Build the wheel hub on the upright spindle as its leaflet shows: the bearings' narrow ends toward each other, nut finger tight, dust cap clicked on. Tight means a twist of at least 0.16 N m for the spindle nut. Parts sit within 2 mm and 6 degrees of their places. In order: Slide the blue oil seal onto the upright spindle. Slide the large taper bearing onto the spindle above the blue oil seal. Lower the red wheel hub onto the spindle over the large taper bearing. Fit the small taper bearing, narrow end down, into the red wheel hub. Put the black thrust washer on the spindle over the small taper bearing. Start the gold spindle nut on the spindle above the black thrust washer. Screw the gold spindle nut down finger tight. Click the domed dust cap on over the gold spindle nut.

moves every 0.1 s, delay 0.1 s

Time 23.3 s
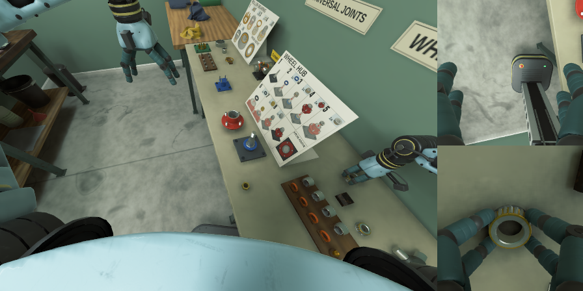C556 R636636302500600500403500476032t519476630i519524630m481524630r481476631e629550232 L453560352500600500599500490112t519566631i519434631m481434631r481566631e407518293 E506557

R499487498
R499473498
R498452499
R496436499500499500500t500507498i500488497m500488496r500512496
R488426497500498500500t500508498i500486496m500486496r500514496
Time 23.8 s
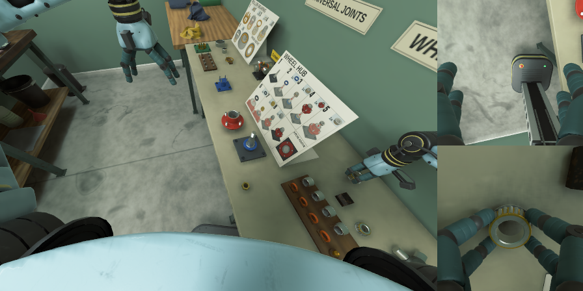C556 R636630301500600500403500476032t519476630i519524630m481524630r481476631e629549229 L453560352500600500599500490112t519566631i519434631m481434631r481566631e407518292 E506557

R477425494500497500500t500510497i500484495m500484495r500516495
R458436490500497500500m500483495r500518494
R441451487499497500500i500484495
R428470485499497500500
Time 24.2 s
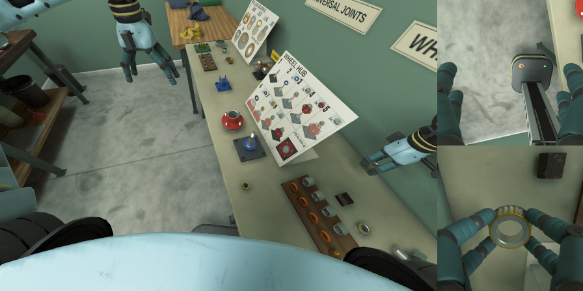C556 R630607300500600501404500473031t519477630i519524630m481524630r481476630e628549223 L453560352500600500599500490112t519566631i519434631m481434631r481566631e407518293 E506557

R420485484499496500500
R417494485499496501500
R415498487499496501500
R415500494499496501500
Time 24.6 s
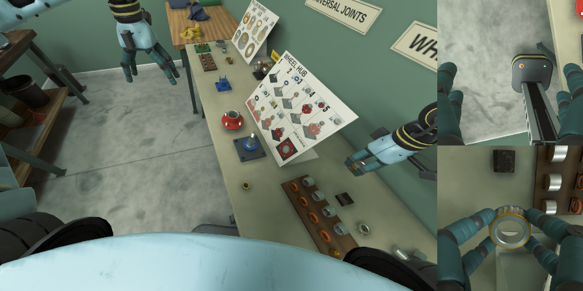C556 R607600296501600501405501470031t519477630i519524630m481524630r481476630e629548223 L453560353500600500599500490112t519566631i519434631m481434631r481566631e407518293 E506557

R416500503500496501500e498483555 Le501500501
R420500519500496502500e490476573
R426499534500496501500e482471582
R431499547
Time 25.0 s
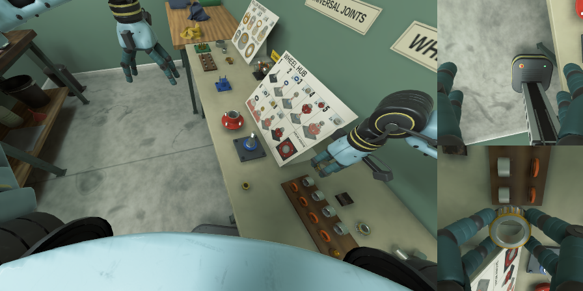C556 R581600297501600500406501466031t519477630i519524630m481524630r481476630e628544238 L453560353500600500599500490112t519566631i519434631m481434631r481566631e407518293 E506557

R435500555500497501500
R437499559500497501500
R438499560501497502500
R440499560501497501500
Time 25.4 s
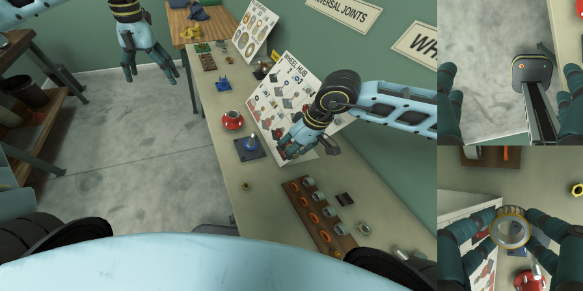C556 R560600314501600499407501462031t519477630i519524630m481524630r481476630e618536265 L453560352500600500599500490112t519566631i519434631m481434631r481566631e407518292 E506557

R443500557
R452500548501498501500
R463500536
R478499521
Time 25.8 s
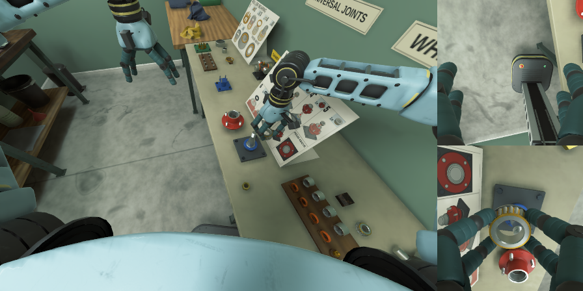C556 R543600332501600499408500460031t519477630i519524630m481524630r481476630e600535284 L453559352500600500599500490112t519566631i519434631m481434631r481566631e407518292 E505557

hold
Rt499509498i501483495m501483495r501517494
Ri501483495m501483495r501517494
Ri501484495m501483495r501518494
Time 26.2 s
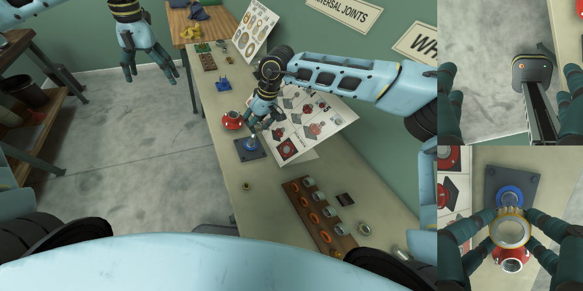C556 R537599338500600499409500459031t519477630i519524630m481524630r481476630e595536288 L453559352500600500599500490112t519566631i519434631m481434631r481566631e407518292 E506557

Ri501484495m501483494r501518494
Ri501484495m501483494r501518494
Ri501484495m501483494r501517494
R501500499i501484495m501484495r501518494
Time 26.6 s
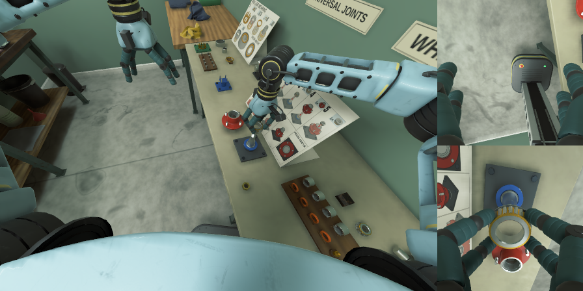C556 R537600338500600500409500459031t519476630i519524630m481523630r481476630e594536288 L453559352500600500599500490112t519566631i519434631m481434631r481566631e407518292 E506557

Ri501484495m501484495r501518494
Ri501484495m501484495r501518494
Ri501484495m501484495r501518494
Ri501484495m501484495r501518494
Ri501484495m501484495r501518494
Ri501484495m501484495r501518494
R501502499i502484495m502484495r502518494
R501509499i502484495m502484495r502518494
R501515499i502484495m502484495r502518494
R501520499i502484495m502484495r502518494
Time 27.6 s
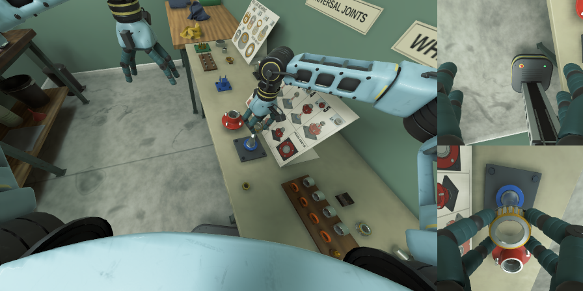C556 R537601338500600500409500459031t519476630i519524630m481523630r481476630e595536288 L453559352500600500599500490112t519566631i519434631m481434631r481566631e407518292 E506557

R500523499i502484495m502484495r502518494
R500528499i502484495m502484495r502518494
R500532499i502484495m502484495r502518494e497513503
R500536498i502484495m502484495r502518494e495512504
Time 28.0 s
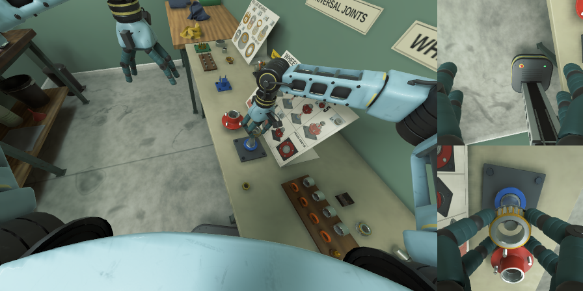C556 R537608338500600500409500459031t519476630i519524630m481523630r481476630e594539289 L453559352500600500599500490112t519566631i519434631m481434631r481566631e407518292 E506557

R501537498i502484495m502484495r502518494e495515504
R501535498i502484495m502484495r502518494e496516503
R501530498i502484495m502484495r502518494e497515502
R500523499i502484495m502484495r502518494e496511502
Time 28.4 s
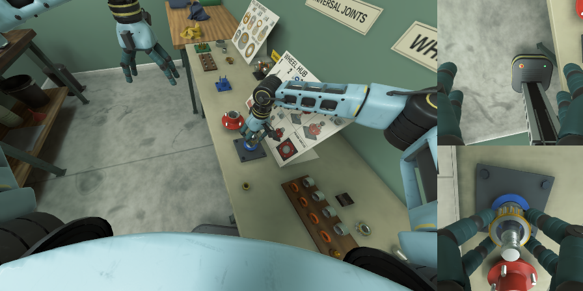C556 R537620338500600499409500459031t519476630i519524630m481523630r481476630e593544290 L453560352500600500599500490112t519566631i519434631m481434631r481566631e407518292 E506557

R500515499i502484495m502484495r502517494
Ri502484495m502483495r502517494
Ri502484495m502484495r502517494
Ri502484494m502483494r502517494
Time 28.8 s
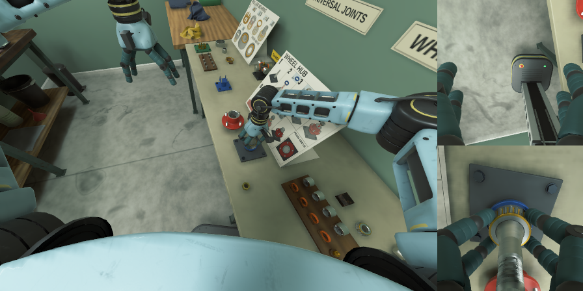C556 R537626338500600500409500459031t519476630i519524630m481524630r481476630e592547290 L453560352500600500599500490112t519566631i519434631m481434631r481566631e407518292 E506557

Ri502484494m502483494r502517494
R501500499i502484494m502483494r502517494
Rt499507498i501488496m501487496r501513496
Rt500502499i500496499m500496499r500505499
Rt500499500i500501500m500501500r500499500
Rt500497500i500503500m500503500r500497500
Rt500495500i500504500m500504500r500495500
Rt500492500i500507500m500508500r500492500
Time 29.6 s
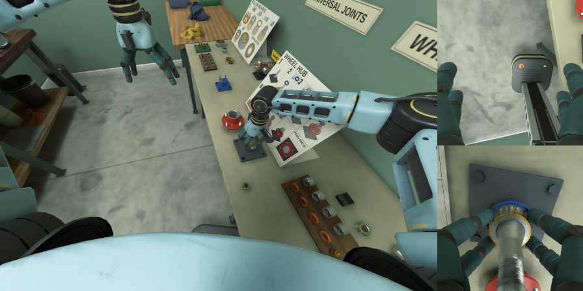C556 R537627338500600500409500459038t519473630i519527630m481527631r481473630e592547290 L453560352500600500599500490112t519566631i519434631m481434631r481566631e407518292 E506557

R500500499t500493501i500507501
Rt500496501i500504501
R500498499m500502501
R500488499
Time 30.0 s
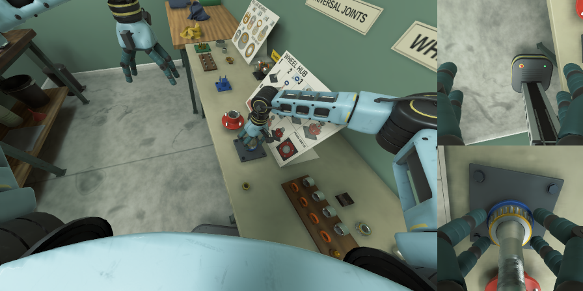C556 R537627338500600500409500459050t519467631i519533631m481533631r481467630e592547290 L453560352500600500599500490112t519566631i519434631m481434631r481566631e407518292 E506557

R500477499r500500501
R501465499
R501458499
R501455498
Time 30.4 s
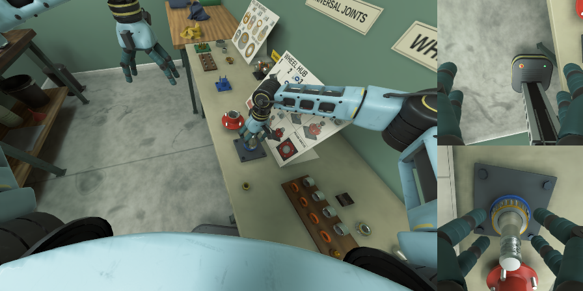C556 R537619338500600500409500459050t519467631i519533631m481534631r481467631e593545290 L453560352500600500599500490112t519566631i519434631m481434631r481566631e407518292 E506557

R500454499500499500500
R500454499500494500500
R500455499500488500500
R500459499500486500500
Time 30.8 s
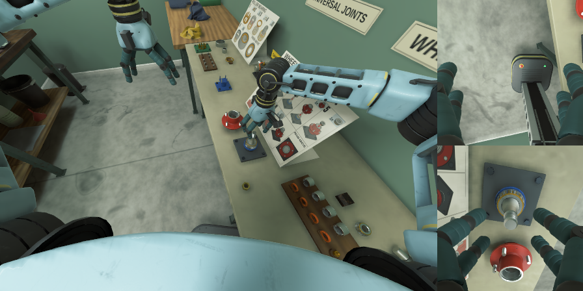C556 R537603338500600500411500455050t519467631i519533631m481534631r481467631e595537288 L453560352500600500599500490112t519566631i519434631m481434631r481566631e407518292 E506557

R500465499500487500500
R501477499500491500500
hold
R501495498
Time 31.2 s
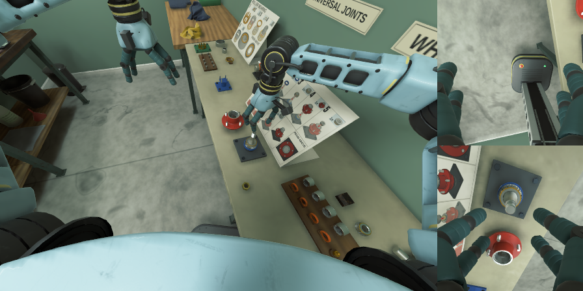C556 R537594338500600500417500445050t519467631i519533631m481534631r481467631e595534287 L453560352500600500599500490112t519566631i519434631m481434631r481566631e407518292 E506557

hold
hold
hold
R500500499 B500501498
B501504490
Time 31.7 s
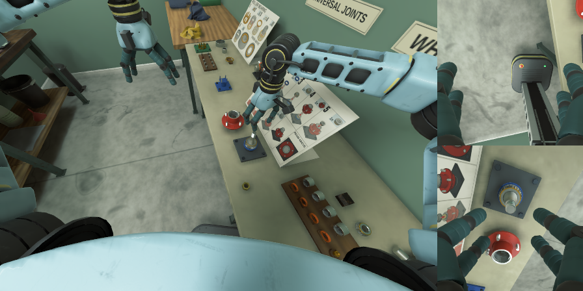C556 R537594338500600500417500444050t519467631i519533631m481534631r481467631e595534287 L453560352500600500599500490112t519566631i519434631m481434631r481566631e407518292 E506557

B501509479
B502513468
B503518458
B504522449
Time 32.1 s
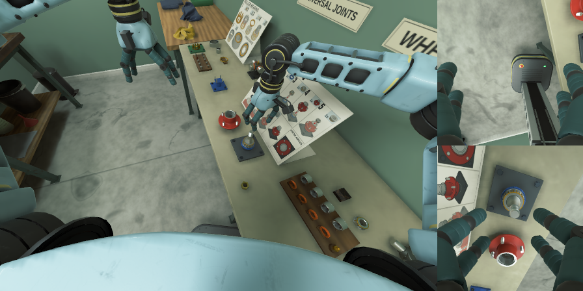C556 R537594338500600500417500444050t519467631i519533631m481534631r481467631e594534287 L453560352500600500599500490112t519566631i519434631m481434631r481566631e407518292 E505557

B505525440
B506528432
B507530426
B507532422
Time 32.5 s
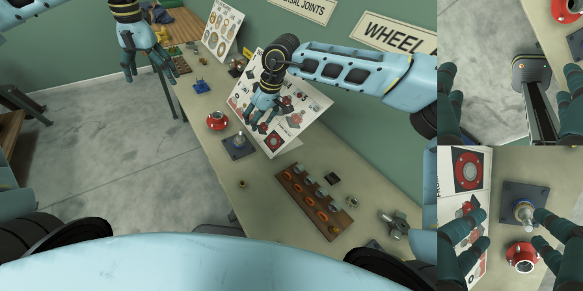C556 R537594338500600500417500444050t519467631i519533631m481534631r481467631e595534287 L453560352500600500599500490112t519566631i519434631m481434631r481566631e407518292 E506557

B507533419
B507534418
B508534418
B508534419
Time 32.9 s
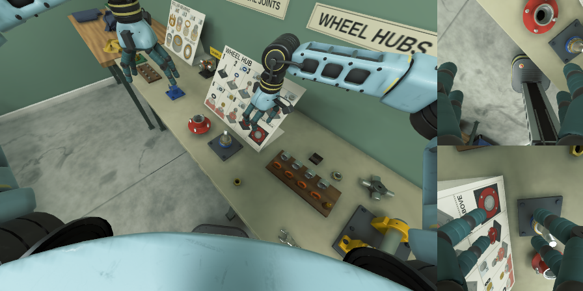C556 R537594338500600500417500444050t519467631i519533631m481534631r481467631e595534287 L453560352500600500599500490112t519566631i519434631m481434631r481566631e407518292 E506557

B507533422
B506530427
B505527433
B505524441
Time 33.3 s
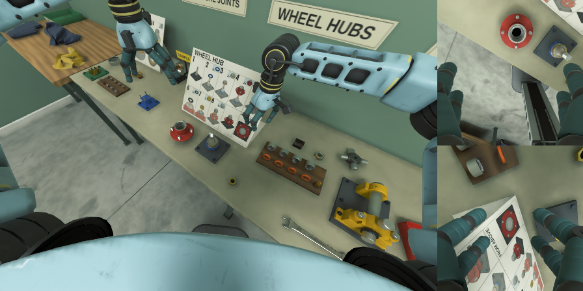C556 R538594338500600500417500444050t519467631i519533631m481534631r481467631e596534285 L453560352500600500599500490112t519566631i519434631m481434631r481566631e408518295 E506557

B504521449
B503517459
B502513469
B502509480
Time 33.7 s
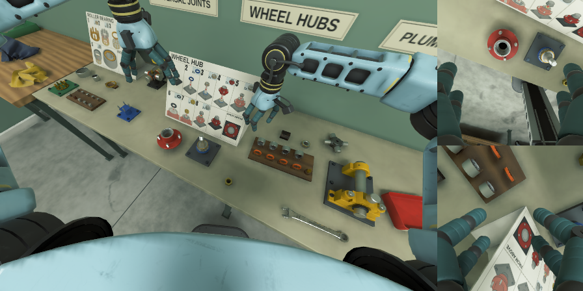C556 R537594338500600500417500444050t519467631i519533631m481534631r481467631e595534287 L453560352500600500599500490112t519566631i519434631m481434631r481566631e407518292 E506557

hold
hold
hold
hold
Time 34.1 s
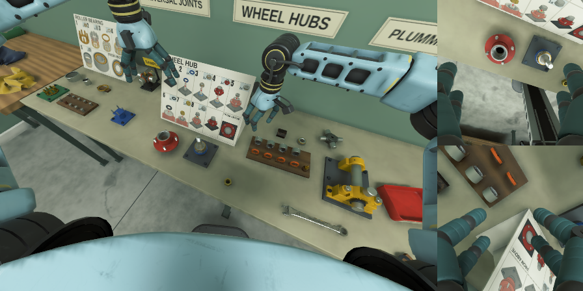C556 R538594338500600500417500444050t519467631i519533631m481534631r481467631e595534287 L453560352500600500599500490112t519566631i519434631m481434631r481566631e407518292 E506557

hold
hold
L497509497t500495500i500505500m500505500r500495500
L494520495t500488500i500512500m500512500r500488500
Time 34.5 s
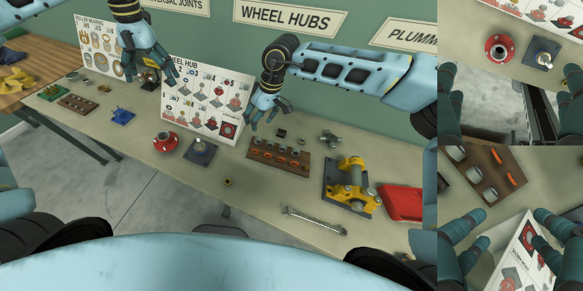C556 R537594338500600500417500444050t519467631i519533631m481534631r481467631e595534287 L453560352500600500599500490112t519566631i519434631m481434631r481566631e407518292 E506557

L490537492t500488500i500512500m500512500r500488500
L486551489t500489500i500511500m500511500r500489500
L483562487t500489500i500511500m500511500r500489500
L481568487t500489500i500511500m500511500r500489500
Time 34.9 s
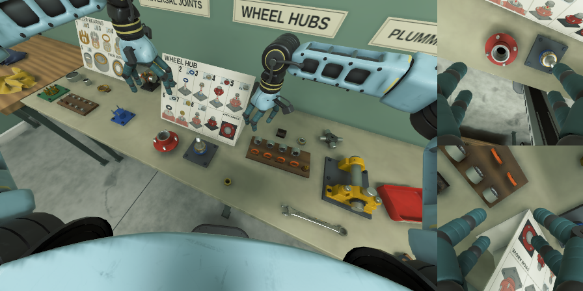C556 R537594338500600500417500444050t519467631i519533631m481534631r481467631e595534287 L450572350500600500599500490088t519551631i519448631m481448631r481552631e400525290 E506557

L482570487t500489500i500511500m500511500r500489500e481524492
L484571488t500496500i500510500m500510500r500490500e485524494
L487569489t500496500i500504500m500504500r500496500e490522497
L490566491t500497500i500504500m500504500r500496500e494522500
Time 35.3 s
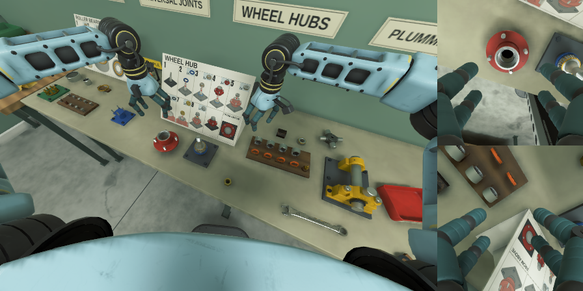C556 R537594338500600500417500444050t519467631i519533631m481534631r481467631e595534287 L444592347500600500599500490066t519540631i519459631m481459631r481541631e396531288 E506557

L494554494t500493499i500510499m500510499r500490499e498517502
L496541496t500498500i500502500m500502500r500498500
L499524497t500491499i500513498m500513498r500487498
Lt500502500i500497500m500497500r500503500
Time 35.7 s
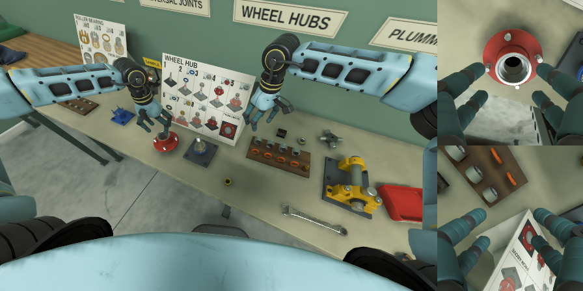C556 R537594338500600500417500444050t519467631i519533631m481534631r481467631e595534287 L442612345500600499599500490054t519536631i519465631m481465631r481535631e394537288 E506557

hold
hold
Li500497500m500497500r500503500
hold
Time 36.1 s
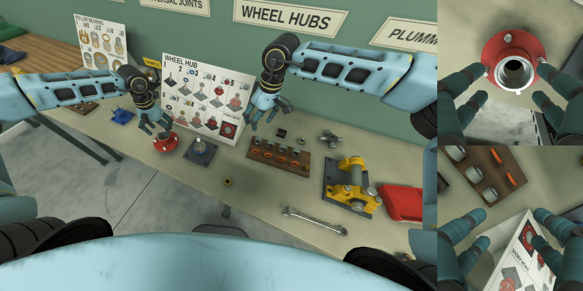C556 R537593338500600500417500444050t519467631i519533631m481534631r481467631e595534287 L442614345500600500599500490057t519537631i519464631m481464631r481536631e394537288 E506557

L500500499
L501501499
L503507498
L505514497
L505520497
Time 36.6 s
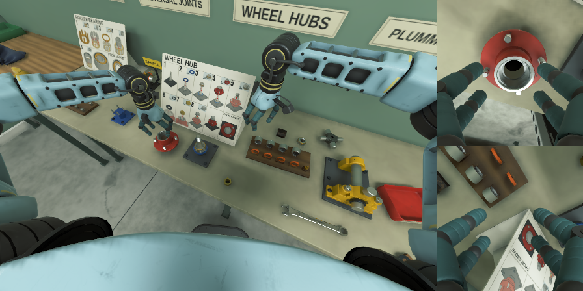C556 R537593338500600500417500444050t519467631i519533631m481534631r481467631e595534287 L442614345500600500599500490058t519537631i519463631m481463631r481537631e394538288 E506557

L503521498
L502515499
hold
hold
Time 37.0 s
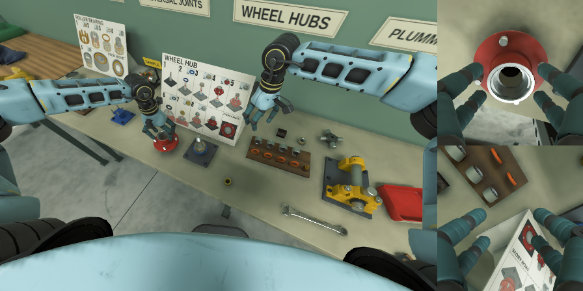C556 R537594338500600500417500444050t519467631i519533631m481534631r481467631e595534287 L443621345500600500599500490058t519537631i519463631m481463631r481537631e395540290 E506557

Lt500494500i500506500m500506500r500494500
Lt500488500i500512500m500512500r500488500
Lt500488500i500512500m500512500r500488500
Lt500492500
